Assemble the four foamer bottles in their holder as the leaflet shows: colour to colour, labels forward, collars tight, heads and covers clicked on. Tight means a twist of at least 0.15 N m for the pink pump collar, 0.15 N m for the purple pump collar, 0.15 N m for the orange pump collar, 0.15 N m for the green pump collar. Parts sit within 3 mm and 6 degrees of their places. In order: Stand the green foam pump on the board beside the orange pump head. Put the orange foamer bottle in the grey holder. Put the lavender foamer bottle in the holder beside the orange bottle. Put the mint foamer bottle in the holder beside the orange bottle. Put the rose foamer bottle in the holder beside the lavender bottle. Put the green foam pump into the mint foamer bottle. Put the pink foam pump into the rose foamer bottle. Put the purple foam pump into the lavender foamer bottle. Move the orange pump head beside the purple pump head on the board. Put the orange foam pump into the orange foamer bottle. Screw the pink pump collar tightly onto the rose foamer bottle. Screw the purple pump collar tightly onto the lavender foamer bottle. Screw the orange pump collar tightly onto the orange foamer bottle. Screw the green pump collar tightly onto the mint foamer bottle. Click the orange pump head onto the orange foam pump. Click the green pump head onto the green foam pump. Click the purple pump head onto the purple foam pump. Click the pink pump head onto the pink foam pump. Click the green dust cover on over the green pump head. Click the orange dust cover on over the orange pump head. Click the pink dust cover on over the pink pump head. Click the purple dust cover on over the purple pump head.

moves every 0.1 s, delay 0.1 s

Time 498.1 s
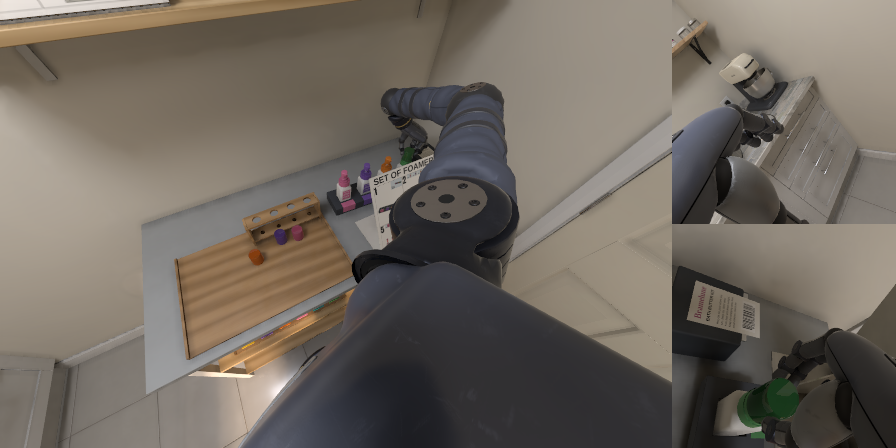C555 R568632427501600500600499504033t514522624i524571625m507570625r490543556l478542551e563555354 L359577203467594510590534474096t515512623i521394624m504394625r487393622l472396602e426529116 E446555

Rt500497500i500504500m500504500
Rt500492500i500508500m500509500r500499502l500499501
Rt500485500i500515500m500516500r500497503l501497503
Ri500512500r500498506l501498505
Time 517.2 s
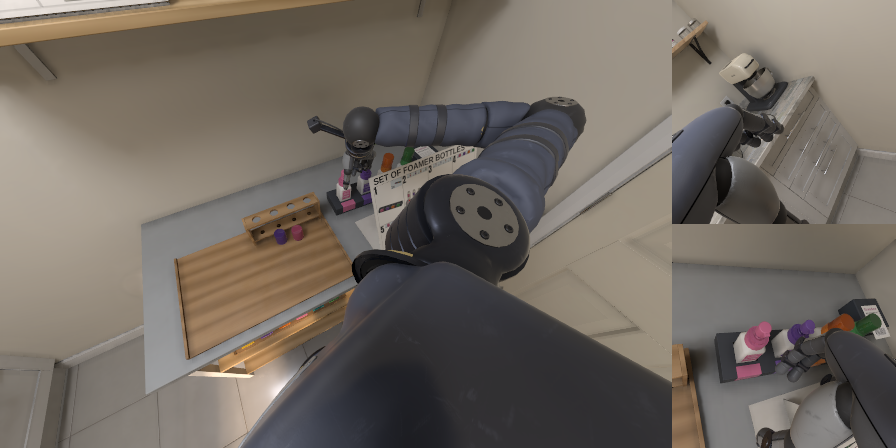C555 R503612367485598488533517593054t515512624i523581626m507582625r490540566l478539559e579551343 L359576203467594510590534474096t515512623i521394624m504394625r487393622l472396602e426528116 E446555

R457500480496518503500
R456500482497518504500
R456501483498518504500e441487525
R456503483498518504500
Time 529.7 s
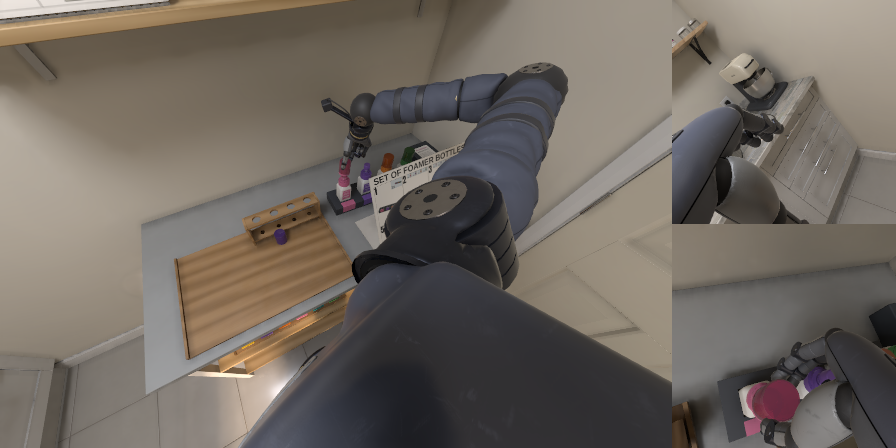C555 R506623400472594479529529591033t515521624i524569626m507570625r490544556l478542551e577544345 L359577203467594510590534474096t515512623i521394624m504394625r487393622l472396602e426529116 E446555

R500500500500500500500t502527492i497486496m499488496
Rt502529492
Rt502528492
hold
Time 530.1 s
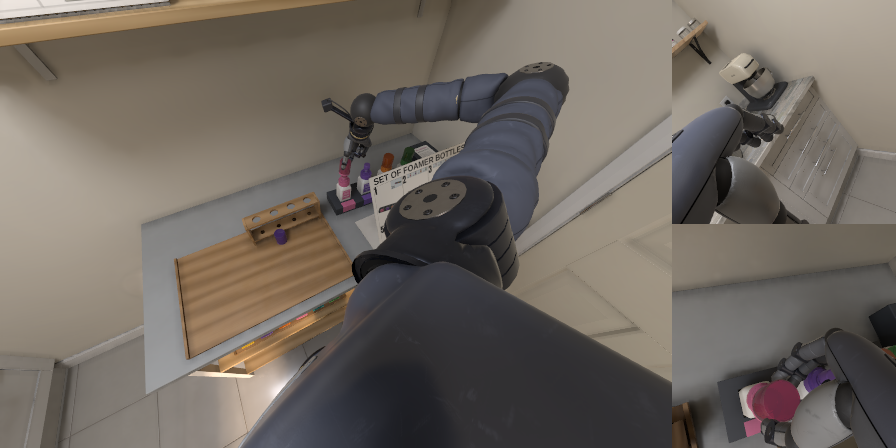C555 R506623399472594479529529591033t515522624i523569626m506569625r490544556l478542551e577544345 L359577203467594510590534474096t515512623i521394624m504394625r487393622l472396602e426529116 E446555

hold
hold
Rt502526493
R500501500499500500500t502520495i499489497m501491497
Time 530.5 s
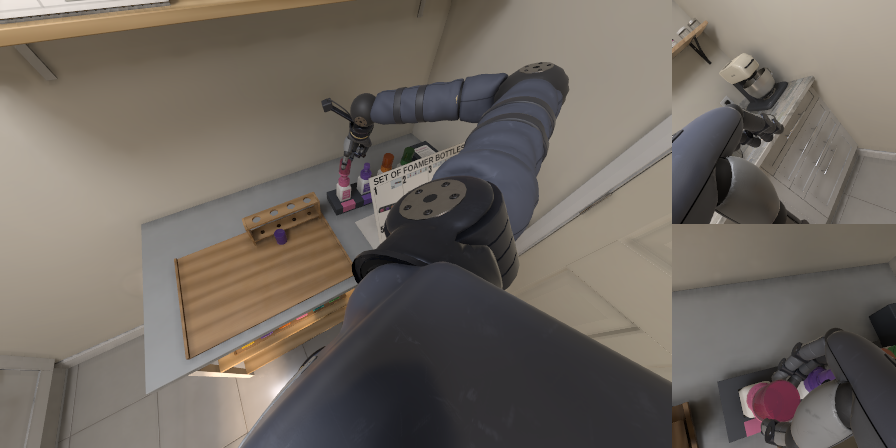C555 R506623400472594479529529591033t515522624i523569626m506569625r490544556l478542551e577544345 L359577203467594510590534474096t515512623i521394624m504394625r487393622l472396602e426529116 E446555

R500498500t502522495m501490497
R500494500t502525493i499487496m500489496
R500493500t502520495i498489497m500491497
Rt501518496i498490497m500492497
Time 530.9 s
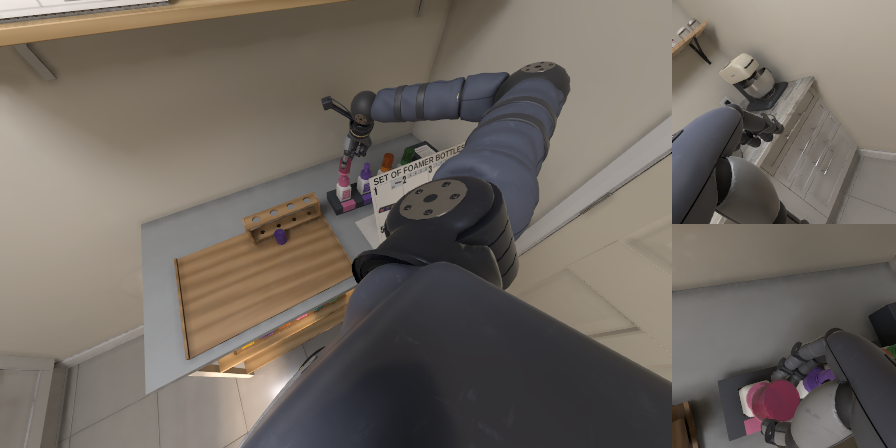C555 R506621399472594478529530591033t515522624i524569626m507570625r490544556l478542551e578544345 L359577203467594510590534474096t515512623i521394624m504394625r487393622l472396602e426529116 E446555

R500499500500499499500
hold
R500500500500500500500t502520495m500491497
R500500500i499489497
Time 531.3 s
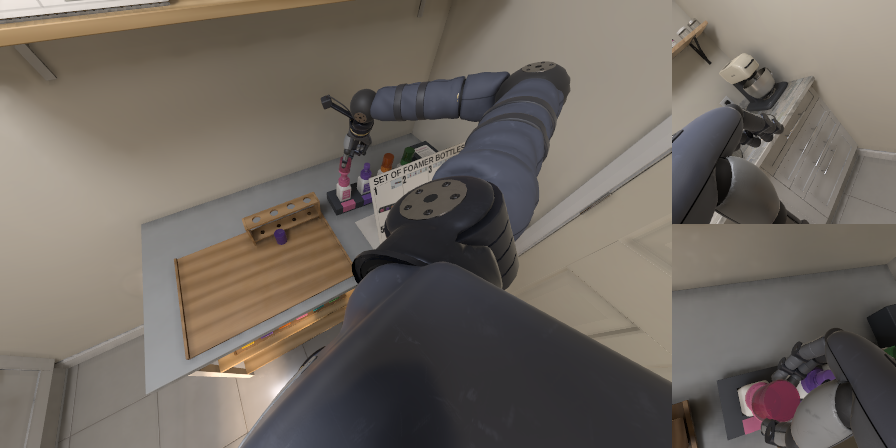C555 R506621399473594478528530591033t514522624i523569625m507570625r490544556l478542551e578544345 L359577203467594510590534474096t515512623i521394624m504394625r487393622l472396602e426529116 E446555

Rt502521495
R498494496
R495487490500501500500i498488497
R491494480500503500500
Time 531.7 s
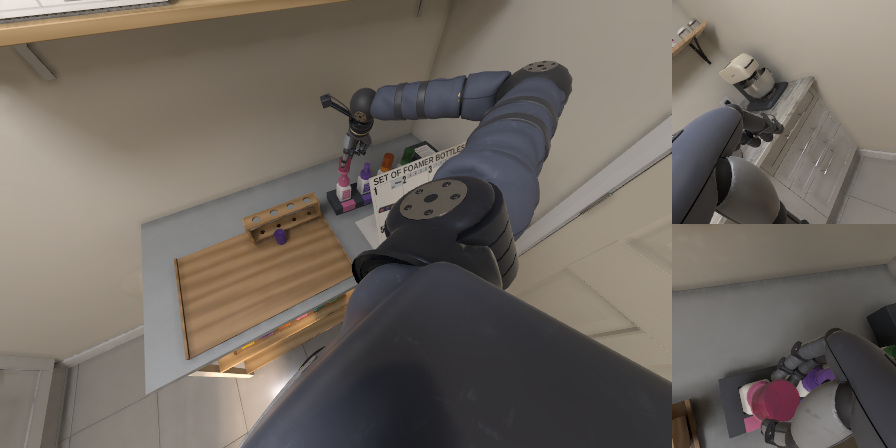C555 R505618397473594478529530591033t515522624i524569625m507570625r490544556l478542551e578543344 L359576203467594510590534474096t515512623i521394624m504394625r487393622l472396602e426529116 E446555

R486508469499505500500
R484519462499507500500
R483524461500507500500
R483526462499507499500
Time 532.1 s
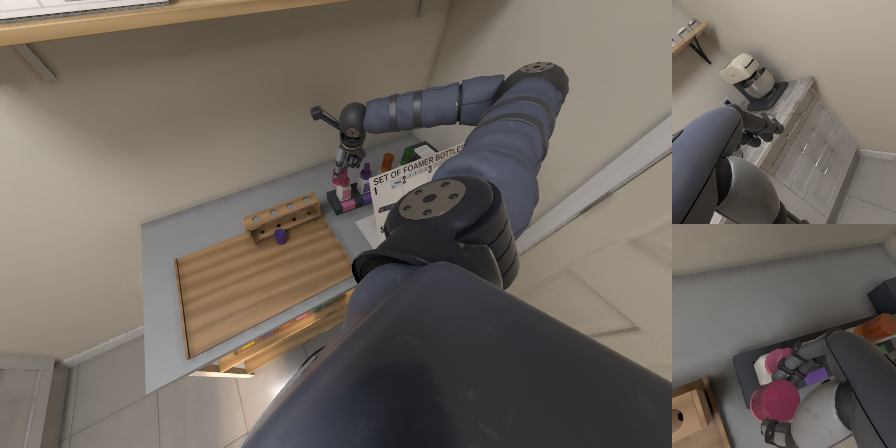C555 R499624382471594481537530588033t515522624i524569625m507570625r490544556l478542551e576545346 L359577203467594510590534474096t515512623i521394624m504394625r487393622l472396602e426529116 E446555

R483526462499507499500
R484526462499507500500
R484526462499507500500
R483525462499507500500
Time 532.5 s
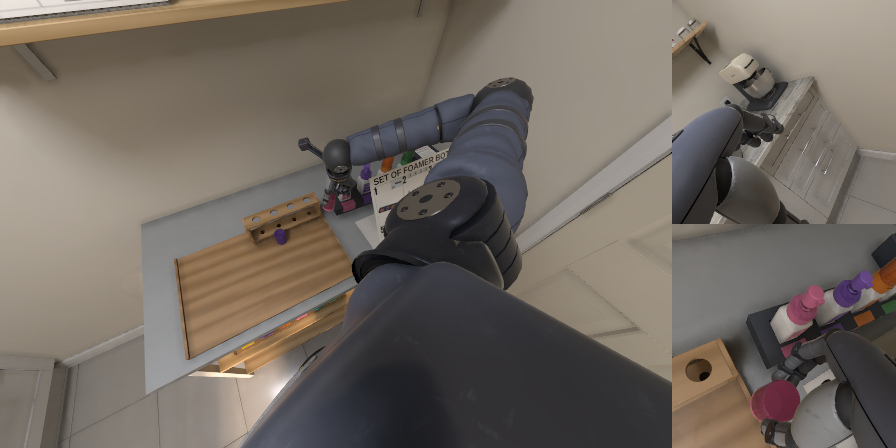C555 R491636366469594483547531583033t515522624i524569625m507570625r490544556l478542551e569554351 L359577203467594510590534474096t515512623i521394624m504394625r487393622l472396602e426529116 E446555

R484526462499507500500
R485529464500507500500
R486532468500507500500
R490532476499506499500e476527503
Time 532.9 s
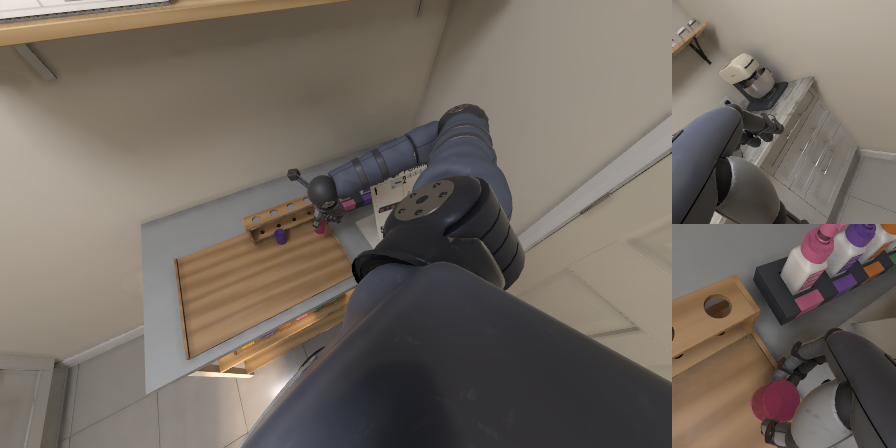C555 R484649350468594486555531577033t515522624i524569625m507570625r490544556l478542551e558568353 L359577203467594510590534474096t515512623i521394624m504394625r487393622l472396602e426529116 E446555

R495531487
R498521496500501500500
R500509499
Rt503522494
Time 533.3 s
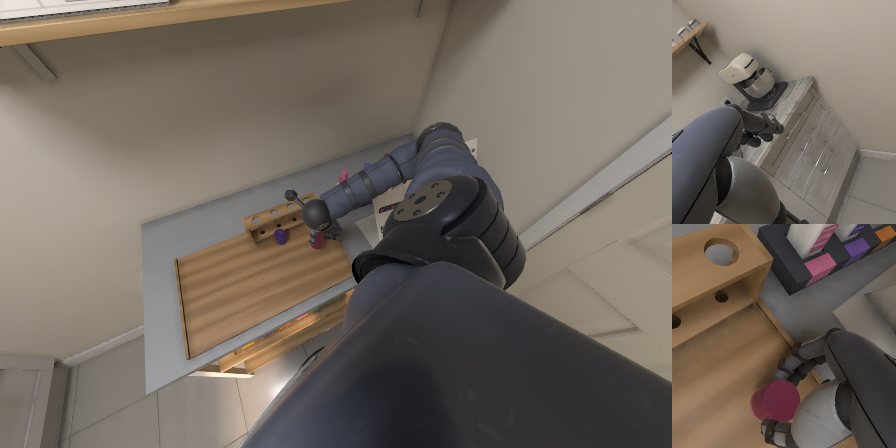C555 R483658347468594486558531575033t515522624i524569625m507570625r490544556l478542551e554574353 L359577203467594510590534474096t515512623i521394624m504394625r487393622l472396602e426529116 E446555

Rt503521495i498489497
Rm499490497
hold
hold
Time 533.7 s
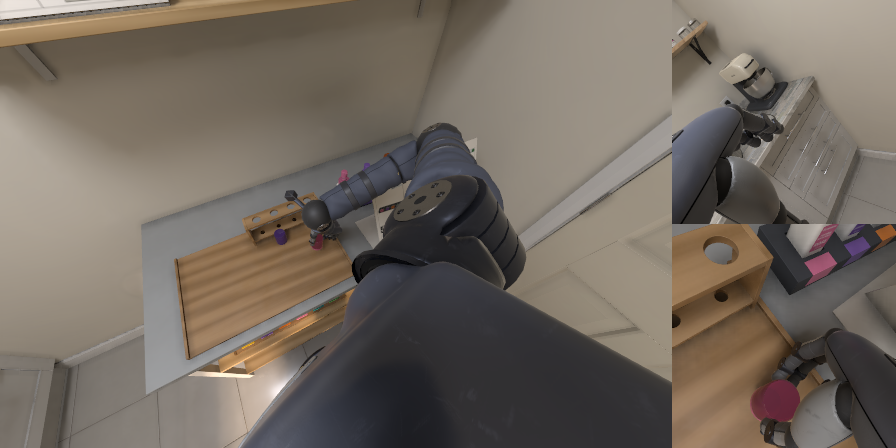C555 R483658347468594486558531575033t516522624i523569625m506570625r490544556l478542551e554574354 L359577203467594510590534474096t515512623i521394624m504394625r487393622l472396602e426529116 E446555

hold
R500499501
hold
hold
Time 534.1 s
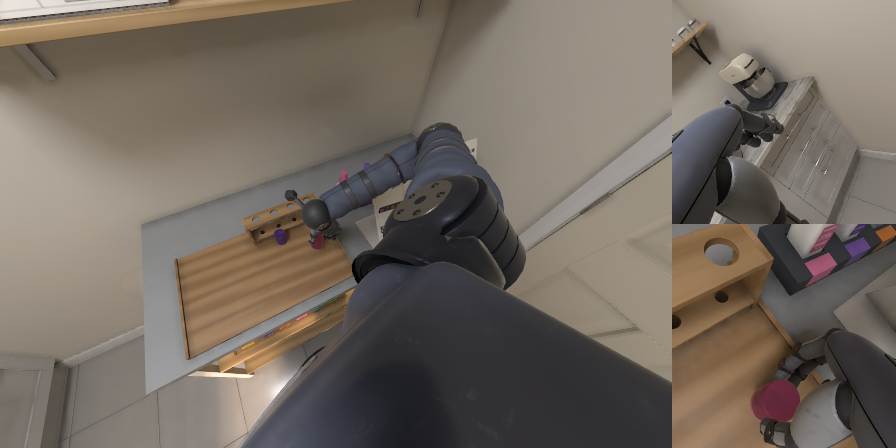C555 R483658347468594486558531575033t516522624i523569625m506570625r490544556l478542551e554574354 L359577203467594510590534474096t515512623i521394624m504394625r487393622l472396602e426529116 E446555

hold
R500502500
R500504499
R500506499t501521494
R500506500
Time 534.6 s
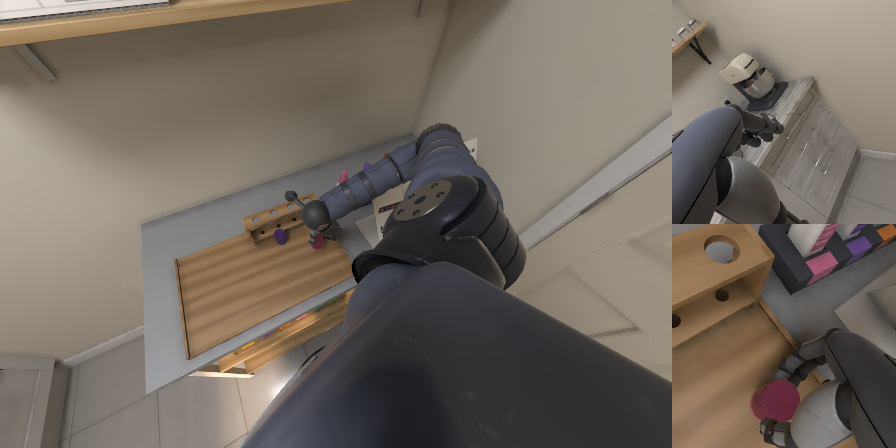C555 R483659347468594486558531575033t516522624i523569625m506570625r490544556l478542551e553574353 L359577203467594510590534474096t515512623i521394624m504394625r487393622l472396602e426529116 E446555

R500506500
R500506500501501500500
hold
R500501500500500500500t500522494i499487497m500489496
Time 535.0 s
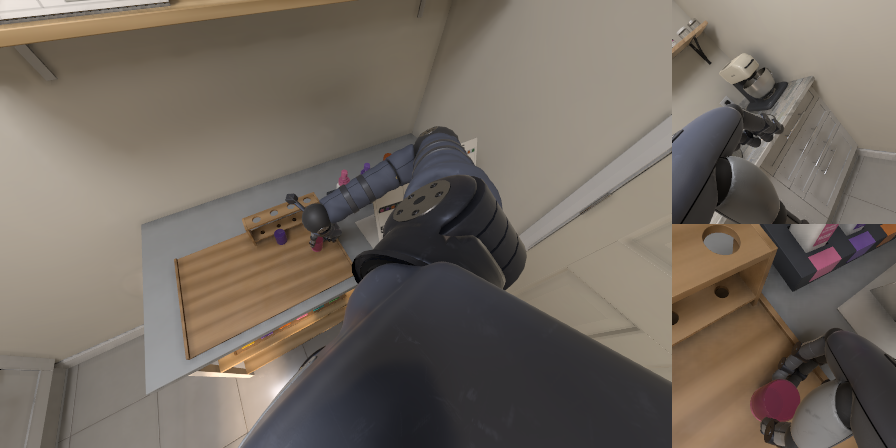C555 R483662347468594487558530575033t515522624i523570625m506570625r490544556l478542551e553576353 L359577203467594510590534474096t515512623i521394624m504394625r487393622l472396602e426529116 E446555

hold
hold
Rt501514497i499492498m500493497
Rt501503500i499498500m500498500
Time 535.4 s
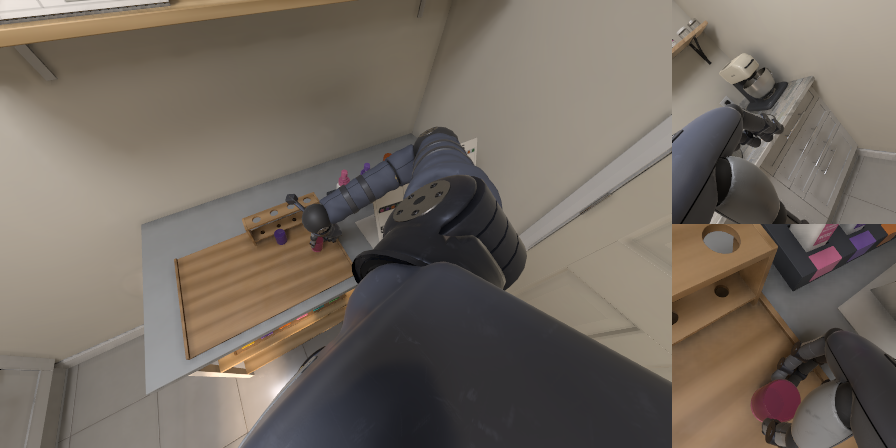C555 R483662347468594487558531575033t514522624i524569626m506570625r490544556l478542551e553576353 L359577203467594510590534474096t515512623i521394624m504394625r487393622l472396602e426529116 E446555

Rt501499500i500501500m500501500
Rt501498500i500503500m500502500
Rt500497500i500504500m500504500
Rt500495500i499507500m500506500r500499501l500500501
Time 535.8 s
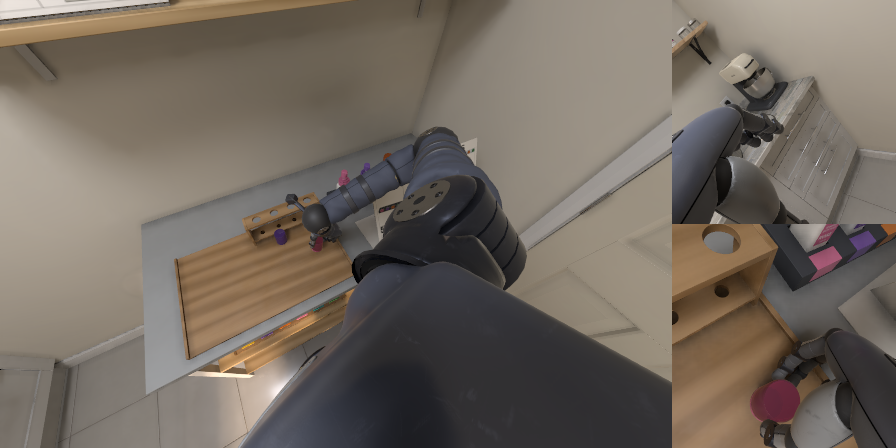C555 R483662347468594487558531575038t515519624i524573626m506572625r490544556l478542551e553576353 L359577203467594510590534474096t515512623i521394624m504394625r487393622l472396602e426529116 E446555

Rt500487500i499514500m500514500r500498503l500498504
Rt500488500i500514500m500514500r500496505l500499503
Rr500498506l501498505
Rr500499504l500500503
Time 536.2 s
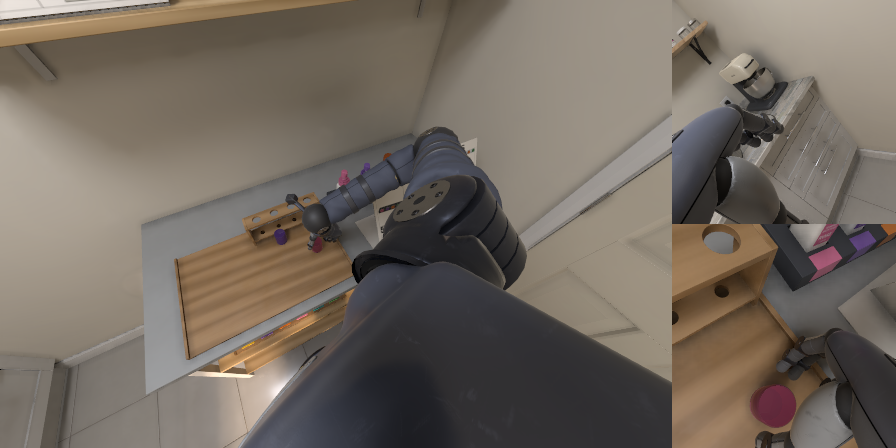C555 R483662347468594487558531575066t515507624i524587626m506587626r490540561l478540555e553576353 L359577203467594510590534474096t515512623i521394624m504394625r487393622l472396602e426529116 E446555

Rr500499503l500500503
Rr500500502l500500502
Rr500500502
hold
Rr500500502l501500501
hold
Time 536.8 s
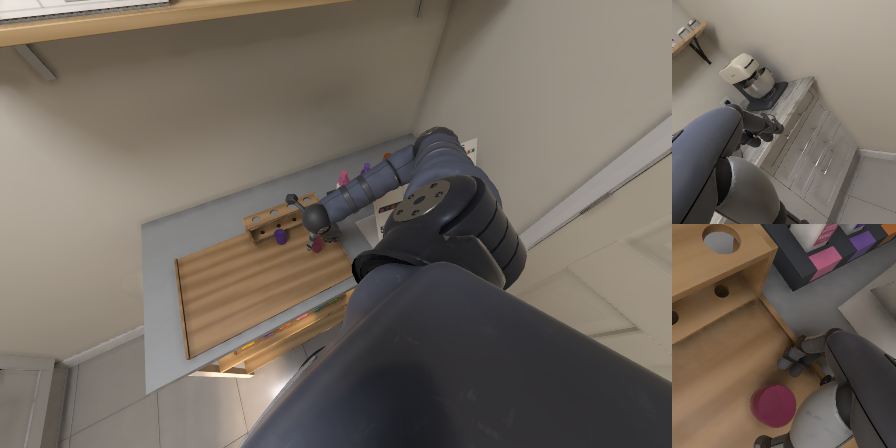C555 R483662347468594487558531575068t515506624i524588626m506588626r490540565l479540559e553576353 L359577203467594510590534474096t515512623i521394624m504394625r487393622l472396602e426529116 E446555

R500498500500498500500
R500491500501493499500l500499501
R500486500502487497500
R499488500503481495500
R498493501504477494500
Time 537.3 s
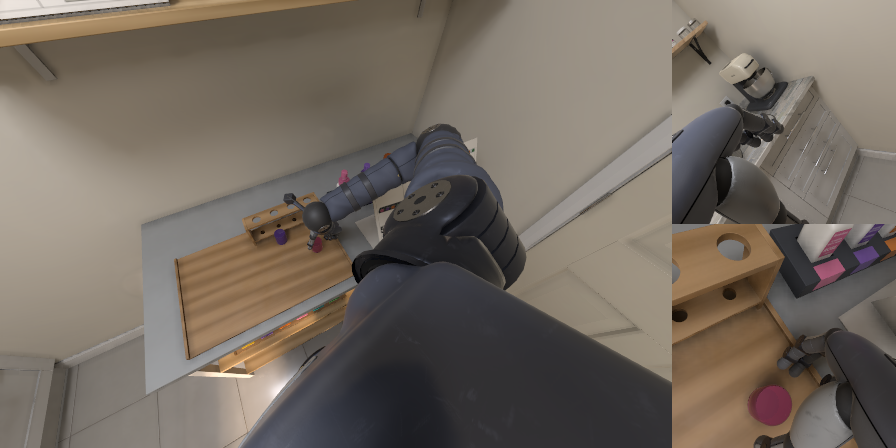C555 R483658347473595485548527584068t515506624i524588626m506588626r490540566l479539560e554573354 L359577203467594510590534474096t515512623i521394624m504394625r487393622l472396602e426529116 E446555

R498495500504475494500
R499496499504475495500
R499496500505475496500
R499495500506475496500
